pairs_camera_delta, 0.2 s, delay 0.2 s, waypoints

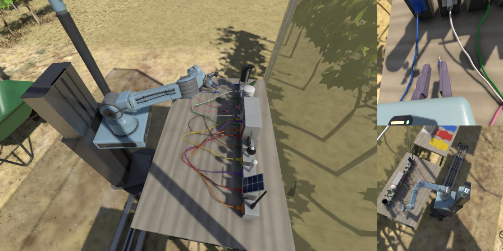R 195 -271 1188, 81 40 43, -5 78 -62, 19. Camera 812, -6 -63 -77

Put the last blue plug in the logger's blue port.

position x=-29 y=+16 z=+7 rotation rx=-0.2 ry=-0.8 rz=-0.8
